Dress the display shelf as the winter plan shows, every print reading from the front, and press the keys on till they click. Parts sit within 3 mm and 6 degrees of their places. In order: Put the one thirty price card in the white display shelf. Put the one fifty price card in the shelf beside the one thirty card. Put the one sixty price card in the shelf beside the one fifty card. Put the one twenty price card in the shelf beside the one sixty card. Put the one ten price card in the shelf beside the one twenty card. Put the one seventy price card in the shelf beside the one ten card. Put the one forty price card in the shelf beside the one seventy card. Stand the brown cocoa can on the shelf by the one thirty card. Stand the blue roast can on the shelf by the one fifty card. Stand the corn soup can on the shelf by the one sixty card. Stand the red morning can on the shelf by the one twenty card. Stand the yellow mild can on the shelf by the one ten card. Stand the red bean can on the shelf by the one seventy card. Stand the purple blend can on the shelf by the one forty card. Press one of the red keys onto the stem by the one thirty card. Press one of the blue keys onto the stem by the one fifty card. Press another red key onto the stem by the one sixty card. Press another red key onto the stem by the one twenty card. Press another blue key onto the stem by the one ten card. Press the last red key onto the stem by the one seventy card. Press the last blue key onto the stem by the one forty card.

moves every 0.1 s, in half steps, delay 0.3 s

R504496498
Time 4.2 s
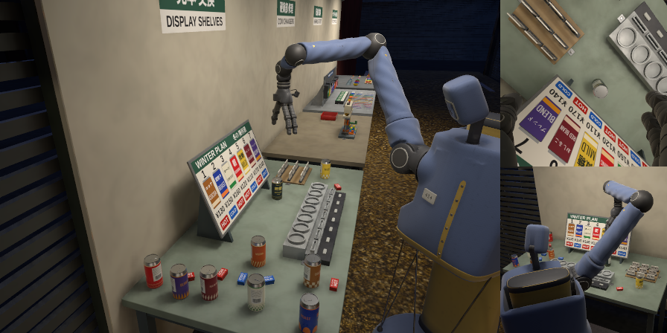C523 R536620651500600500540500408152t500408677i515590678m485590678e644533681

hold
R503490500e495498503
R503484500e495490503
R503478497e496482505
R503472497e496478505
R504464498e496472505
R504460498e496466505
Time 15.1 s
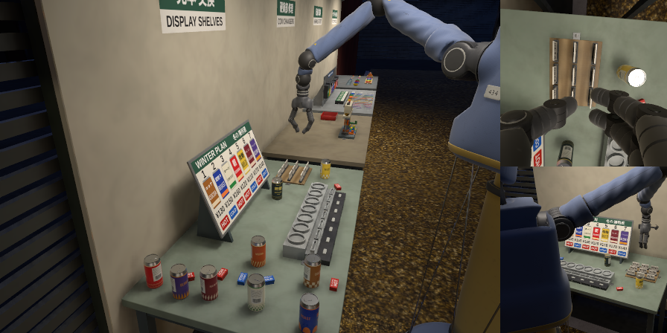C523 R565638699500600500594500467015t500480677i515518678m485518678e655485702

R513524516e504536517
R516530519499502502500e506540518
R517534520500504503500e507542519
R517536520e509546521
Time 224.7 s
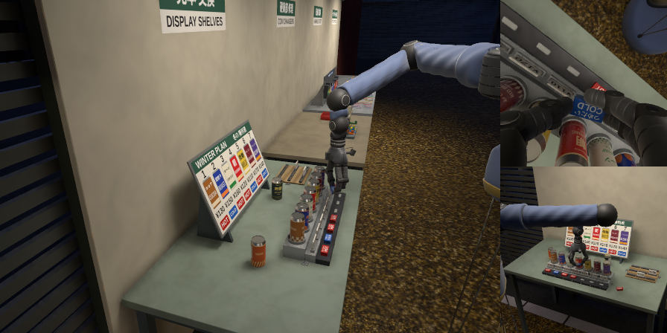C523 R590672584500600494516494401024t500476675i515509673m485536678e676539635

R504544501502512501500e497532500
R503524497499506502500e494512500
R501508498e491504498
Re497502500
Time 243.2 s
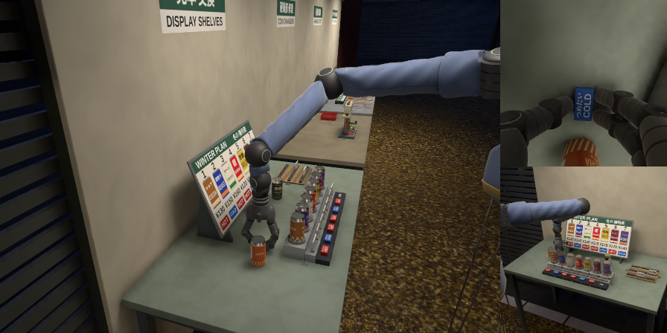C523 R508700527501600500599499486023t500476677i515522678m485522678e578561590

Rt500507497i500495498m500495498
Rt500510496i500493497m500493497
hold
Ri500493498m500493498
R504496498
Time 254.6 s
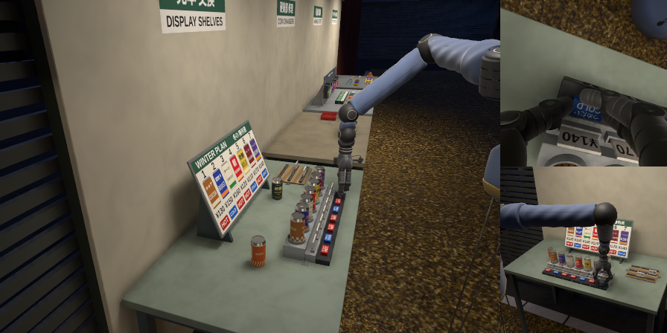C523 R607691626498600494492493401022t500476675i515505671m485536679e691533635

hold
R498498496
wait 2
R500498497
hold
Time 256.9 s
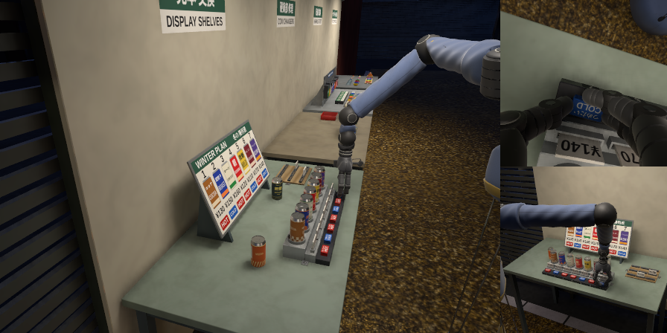C523 R607694626498600494488493401023t500476676i515506672m485536679e689534635

hold
R495498496t500519493m500473493
R495496496t500508497m500488498
Rt500499500i500501500m500501500
Rt500498500i500502500m500502500
Rt500497500i500504501m500503500
Rt500497500i500505501m500504500
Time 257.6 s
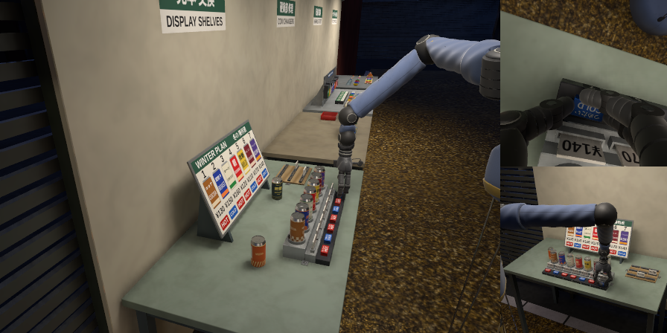C523 R607694626498600493488493401023t500476675i515504671m485537679e689534635

Rt500490500i500520504m500507499
Rt500488501i500524505m500503499
Rt500491501i500522505m500498499
Rt500497501i500514503m500494500
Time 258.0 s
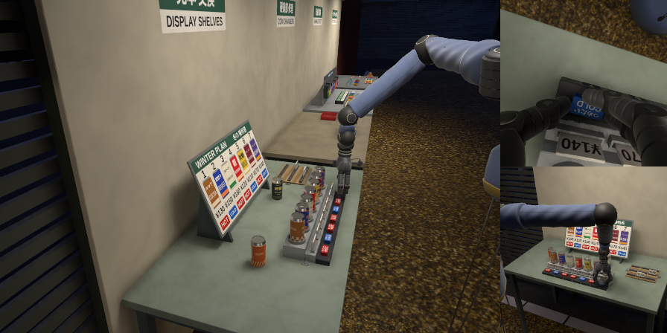C523 R606694626498600494488493401034t500470676i515512673m485542679e689534635

Rm500493499
R501494498i500504501
R501478498
R504456501t500496500i500506500m500503500
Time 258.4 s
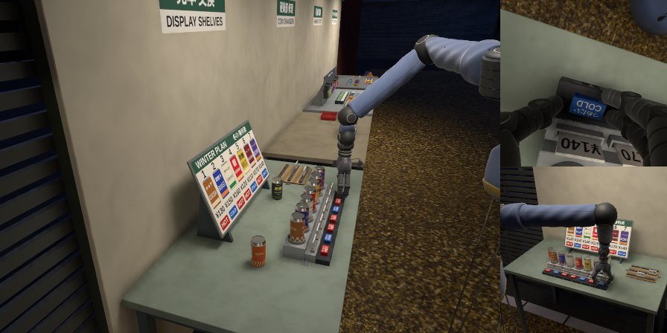C523 R606694626498600494488493401051t500462677i515534678m485539678e689534635

R512422510503500500500t500487500i500513500m500512500e541474495
R523392519506500500500t500486500i500514500m500514500e553462490
R530376526505500497500e556452487
R532374530505500497500m500505500e555452484
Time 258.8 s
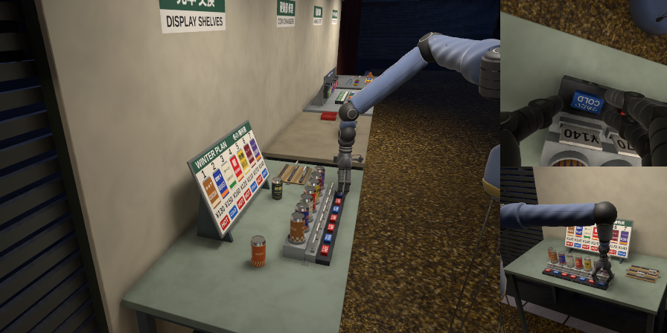C523 R607684627498600495488494401059t500458677i515540678m485540678e695530634

R531380534505500497500e551450483
R530394533505500497500e543456484
R520436522e523476491
R509478511e501492498
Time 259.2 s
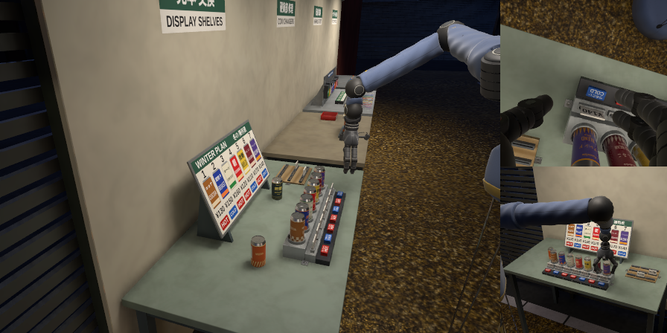C523 R614657634499600499488499401079t500448677i515550678m485550678e710518630

R502500504
R498504499
hold
hold
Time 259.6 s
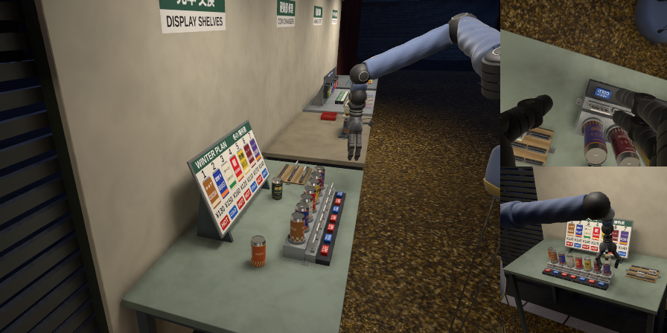C523 R617649638500600500488500401079t500448677i515550678m485550678e714514628

hold
hold
hold
hold
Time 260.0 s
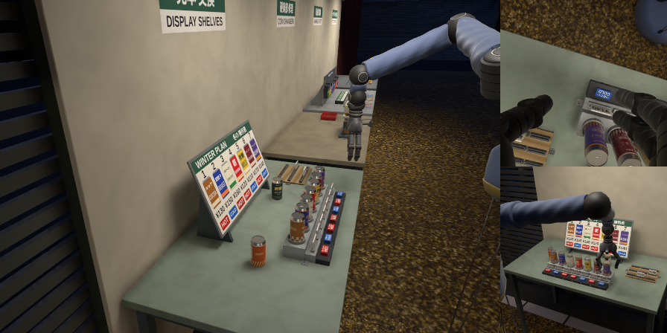C523 R617650638500600500488500401079t500448677i515550678m485550678e714514628

hold
hold
hold
hold
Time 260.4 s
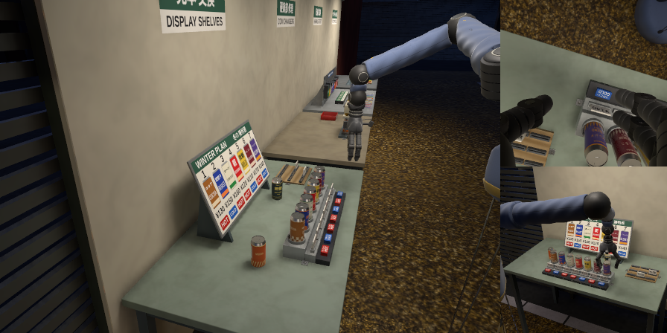C523 R617650638500600500488500401079t500448677i515550678m485550678e714514628

hold
hold
hold
hold
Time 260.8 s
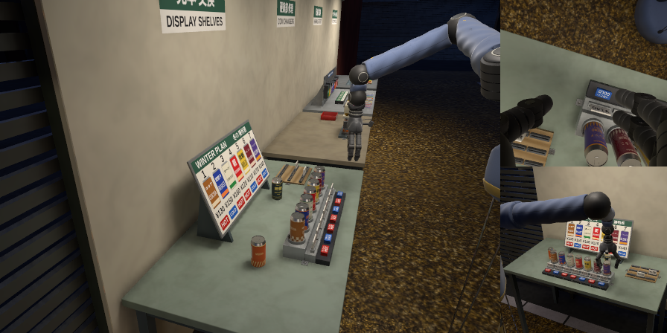C523 R617650638500600500488500401079t500448677i515550678m485550678e714514628

done
